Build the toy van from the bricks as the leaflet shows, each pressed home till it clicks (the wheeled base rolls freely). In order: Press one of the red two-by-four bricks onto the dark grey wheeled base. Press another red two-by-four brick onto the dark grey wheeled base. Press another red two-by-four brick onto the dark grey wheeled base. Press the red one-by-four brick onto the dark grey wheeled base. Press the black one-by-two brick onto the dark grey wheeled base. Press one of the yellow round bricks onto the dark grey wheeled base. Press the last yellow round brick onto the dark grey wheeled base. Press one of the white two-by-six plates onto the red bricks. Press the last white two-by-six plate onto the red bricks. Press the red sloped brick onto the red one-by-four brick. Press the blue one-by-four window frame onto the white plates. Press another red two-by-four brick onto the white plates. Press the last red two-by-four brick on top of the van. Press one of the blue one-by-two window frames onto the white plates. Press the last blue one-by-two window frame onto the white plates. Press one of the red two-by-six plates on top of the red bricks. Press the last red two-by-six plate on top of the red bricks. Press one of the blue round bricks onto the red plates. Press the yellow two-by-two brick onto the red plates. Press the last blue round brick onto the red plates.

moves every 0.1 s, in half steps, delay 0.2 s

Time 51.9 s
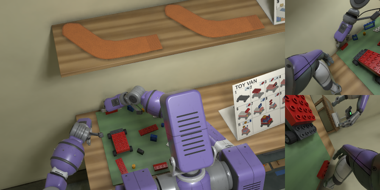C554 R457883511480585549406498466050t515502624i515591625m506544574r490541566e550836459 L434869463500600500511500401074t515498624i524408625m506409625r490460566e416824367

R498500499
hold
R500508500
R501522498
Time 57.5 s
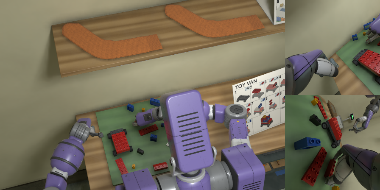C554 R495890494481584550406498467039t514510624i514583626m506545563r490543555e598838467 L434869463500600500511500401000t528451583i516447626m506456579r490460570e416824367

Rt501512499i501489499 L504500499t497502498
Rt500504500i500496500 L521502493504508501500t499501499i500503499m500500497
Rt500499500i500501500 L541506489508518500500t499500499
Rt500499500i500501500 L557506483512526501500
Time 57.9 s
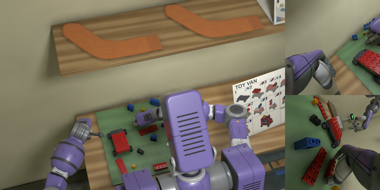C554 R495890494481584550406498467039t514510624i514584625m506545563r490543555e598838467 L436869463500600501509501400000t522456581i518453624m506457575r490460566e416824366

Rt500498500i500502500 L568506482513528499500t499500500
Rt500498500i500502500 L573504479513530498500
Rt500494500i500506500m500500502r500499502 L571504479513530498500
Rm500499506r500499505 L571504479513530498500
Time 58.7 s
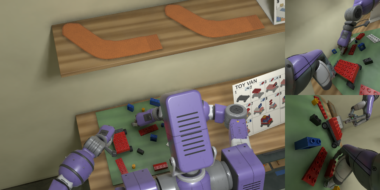C554 R495891494481584550406498467050t515503624i515591626m506544570r490541562e598838467 L465871455507598520467521408000t521456580i517453624m506456574r490460566e416822359

R499474502489500495500m500500503 L538522490505512497500
R499474504477500491500 L520516495
R498484506470500489500
R496488507466502488500
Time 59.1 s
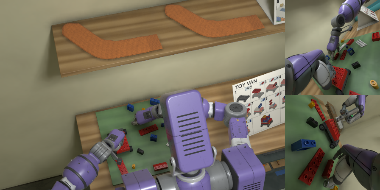C554 R495887495484589543405499467050t515503624i515591626m506544574r490540566e596835468 L472874453510597523461524411000t521456580i517453624m506456574r490460566e416824360

R496488505466502488500
R498488506466500488500 L500500500
R496488505465500490500
R496488507465500490500
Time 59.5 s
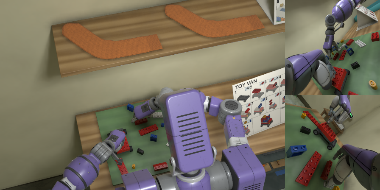C554 R495885495492597521405499468050t515503624i515591626m506544574r490540566e589832469 L472874453510597522461524411000t521456580i517453624m506456574r490460566e416825360

R496488507468500489500
R497492503479500492500
hold
hold
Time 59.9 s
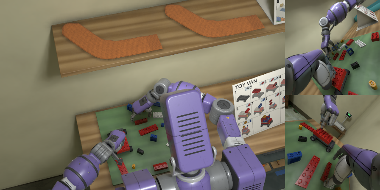C554 R494883495499600499405498468050t515503624i515591626m506544574r490540566e580832469 L472874453510597522461524411000t521456580i517453624m506456574r490460566e416825360

hold
R501514502
R501526502502502501500e502506499
R500530500
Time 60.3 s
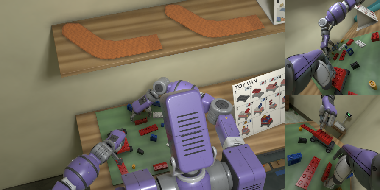C554 R494883495499600499405499468050t515503624i515591626m506544574r490540566e580832469 L472874453510597522461524411000t521456580i517453624m506456574r490460566e416825360

R500524500t500503500i500498500
R500520500t500508500i500492500
R499514502t500512500i500489500
Rt500511500i500489500
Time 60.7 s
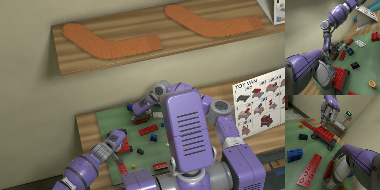C554 R494889495499600500405499469042t515507624i515586626m506544574r490540566e580834468 L472874453510597522461524411000t521456580i517453624m506456574r490460566e416825360

R500502500t500499500i500499500
Rt500505500i500495500m500500499r500500499
Rt500511499i501489499m500500497r500500497
Rt501515499i501486499
Rm500500497r500500497
Rt501515499i501484499m500500497r500500497
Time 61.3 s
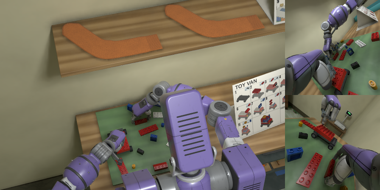C554 R494890495499600500405499469039t515510624i515584625m506544572r490540564e579834468 L472874453510597522461524411000t521456580i517453624m506456574r490460566e416825360

Rm500500497
R500498500m500500497r500500497 L500502500
R495480495 L500510500
R484460489m500500497r500501497 L498516499500502500500
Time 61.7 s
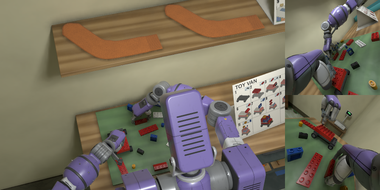C554 R494889495499600500405499469039t515510624i515583625m506544568r490540560e579834468 L472875453510597522461524411000t521456580i517453624m506456574r490460566e416825360

R462446474 L498516499
R441446458i501485499m500500497r500501498 L499512498
R427452448500502500500e456468500 L501508498
R422462445m500501498r500501499
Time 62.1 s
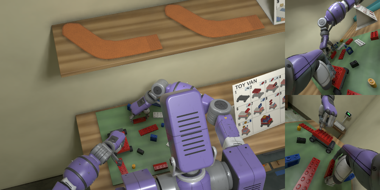C554 R487880491499600500405499469039t515510625i515583626m506544565r490541557e576830469 L472877453510597522460525411000t521456580i517453624m506456574r490460566e416825360

R422472446500502500500
R426482448
R439496458
R458508471502500501500
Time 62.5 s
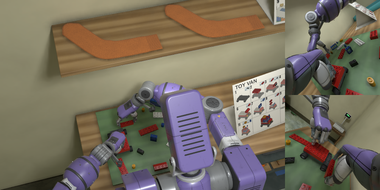C554 R473874481499600500404499471039t515510625i515583626m506545563r490542556e564826467 L472878453510597522461524411000t521456580i517453624m506456574r490460566e416825360

R479510486
hold
R500500500
hold
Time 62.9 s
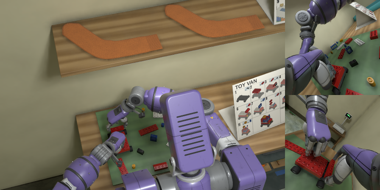C554 R466875475499600501404499471039t515510625i515583626m506545563r490542556e560826466 L472878453510597522461524411000t521456580i517453624m506456574r490460566e416825360

hold
R500506500498500499500
R500512500
R501518498498500501500
R501520498e502506501
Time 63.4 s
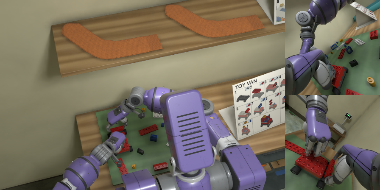C554 R466876475499600500404499470039t515510625i515583626m506545563r490542556e559827465 L472878453510597522461524411000t521456580i517453624m506456574r490460566e416825360

R501518498t500516499r500501499
R501514498
R501512498
R502508501
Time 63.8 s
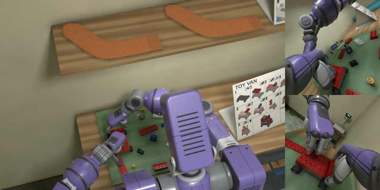C554 R466880475498600499404498470039t515510625i515583626m506545563r490543556e560828465 L472878453510597522461524411000t521456580i517453624m506456574r490460566e416825360

R500504500
hold
hold
hold
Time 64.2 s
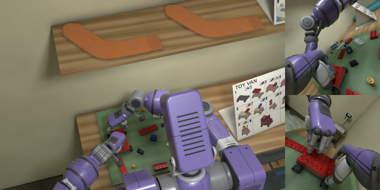C554 R466881475498600499404498471039t514510625i515583626m506545563r490543556e560829465 L472878453510597522460524411000t521456580i517453624m506456574r490460566e416825360

hold
Rt501519498i502482498 L499504502
Rt502526496i503474496 L499506502e499496504
R500504500t502527495i503473495 L499506502
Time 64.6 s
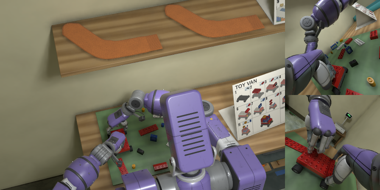C554 R466881475498600499404498470039t514510625i515583626m506545563r490543556e560829465 L472878453510597522461524411000t521456580i517453624m506456574r490460566e416826360

R500506500t502528495 L498502501
R500508500
R500512500 Li500498501
R500514500
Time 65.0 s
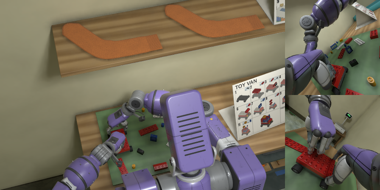C554 R466881475498600499404498471038t515510624i515583625m506545563r490543556e560829465 L472879453510597522460525411000t521456580i517453624m506456574r490460566e416825360

R500516500
R500518500
R500518500
R502518501 Li499499500
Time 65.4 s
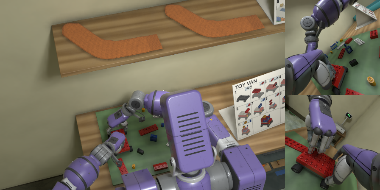C554 R466882475498600499404498471038t515510624i515582625m506545563r490543556e560830465 L472879453510597522461525411000t521456580i517452625m506456574r490460566e416825360

R502516501
R502510501 Li500501500
R502504501 Li499500500
R500502500 L499498502i500501500
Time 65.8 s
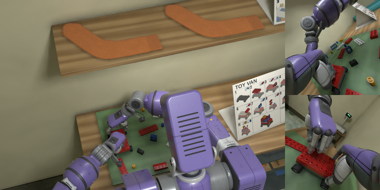C554 R466882475498600499404498471038t515510624i515582625m506545563r490543556e559830465 L472879453510597522460525411000t521456580i517451625m506456574r490460566e416825360

R500502500 L499494502
hold
hold
hold
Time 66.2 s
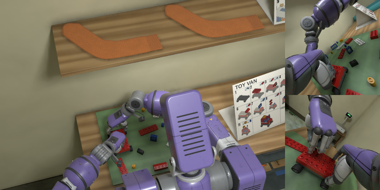C554 R466882475498600499404498471038t515510624i515582625m506545563r490543556e559830465 L472878453510597522460524411000t521456580i517452625m506456574r490460566e416825360

hold
L498486499
L498474499
L500478500
hold
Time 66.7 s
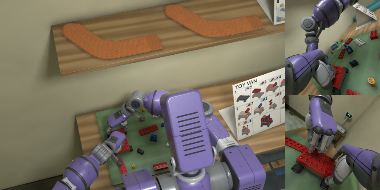C554 R466882475498600499404498471038t515510624i515582625m506545563r490543556e559830465 L472876453510597522461525411000t521456580i517452625m506456574r490460566e416824360

hold
L500500500
Li500499500
Rt503528496 Lt500500508i499491502m500500504
Lt498508529i499476504m499495522
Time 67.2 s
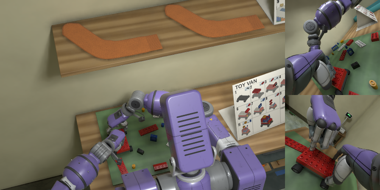C554 R466882475498600499404498471038t515510624i515582625m506545563r490543556e559830465 L472874453510597522460524411000t521456580i517452625m506456574r490460566e416823360

Lt496532543i501455503m499472544
Lt495551534i504451499m500446544
Lt496545514i507463496m501449526
Lt498528500i503481496m501465507
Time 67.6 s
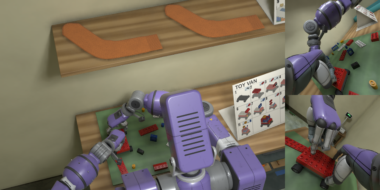C554 R466882475498600499404498471038t515510624i516582625m506545563r490543556e559830465 L472874453510597522460524411046t517484624i518414629m505431619r490460566e416823360

Lt499512498i503493498m501484500
Li502497499
hold
Rt502522497i501480497 L502498501t500496502i501503501m500502500
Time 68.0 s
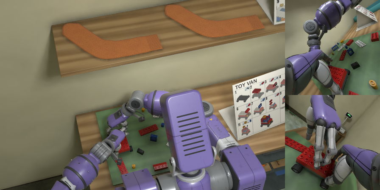C554 R466882475498600499404498471038t515510624i516582625m506545563r490543556e559830465 L472874453510597522460524411096t515512623i523395624m506394626r490460566e416823360

Rt501507500i500493500 L512484501495502503500t500490502i500509501m500508500
Rt500499500i500501500 L530472502490506505500t500485501i500512501m500511500
Rt500499500i500501500 L560482502483508508500i500511500m500511500
Rt500499500i500502500 L580506502481510509500i500510500m500511500
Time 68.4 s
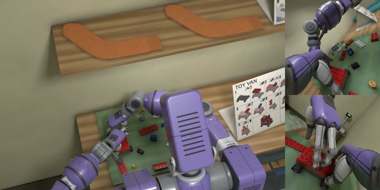C554 R466882475498600499404498470040t515509624i515583625m506545563r490543556e559830465 L474872453509598520459522411091t515507624i524402626m506399626r490460566e416825363

Rt500498500i500502500 L585532501481512509500i500510500m500512500
Rt500495500i500505500m500499502r500499502 L572550502483512510500t500498498i500510500m500512500
Rt500494500i500506500m500499505r500499505 L549556502485508508500t500493500i500510500m500512500e524540563
Rt500496500m500498507r500499505 L527546501t500488500i500511500m500512500
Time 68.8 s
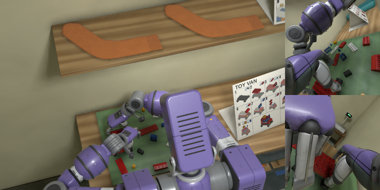C554 R466882475498600499404498471044t515507624i515586625m506545563r490543556e559830465 L489875453504600507452508413066t515496625i524415626m506414626r490460566e420836381

Rm500499507r500499505 L510528501498502501500t500489500i500512500m500513500
Rm500500506r500499505 Lt500490500i500507500m500506500
Rr500499504 Lt500490500i500506500m500505500
R500496500r500499503 Lt500499499i500503499m500502499
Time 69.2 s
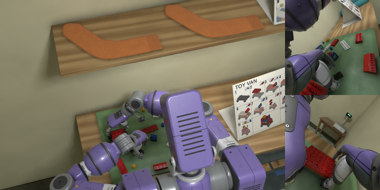C554 R466882475498600499404498471050t515502624i515591625m506543571r490542562e559830465 L494883453501600502449502414040t515484625i524429626m506430626r490460566e422839385

R500476500m500500501 Lt501492498i499507498m500507498r500500498
R503454503500504500500 Lt500497500i500501500m500501500r501500500
R520448516501514498500 Li500499501r500500501
R539452532501526498500e550462521 Li500499500m500499500r500500501
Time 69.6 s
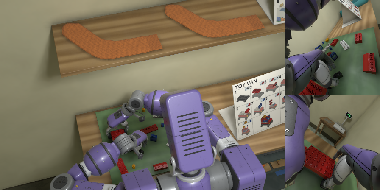C554 R466878475498600499404498471050t515502624i515591625m506543574r490540566e560828466 L494883453501600502449502414025t516475623i523436625m506435624r490460565e422839385

R554468544501534498500e562468522 Lt500499500i500499500m500499500
R560480551500536500500e567476519
R562492551498536499500e567484513
R563492555500536500500
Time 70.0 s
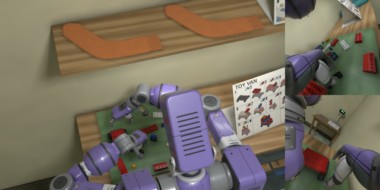C554 R476870483499600500400499492050t515502624i515591625m506543574r490540566e572822470 L494883453501600502449502414026t515475624i523433625m506433625r490460566e422840385

R564494554501534498500
R562496553501534498500
R552498544499524498500
R542498535500514500500
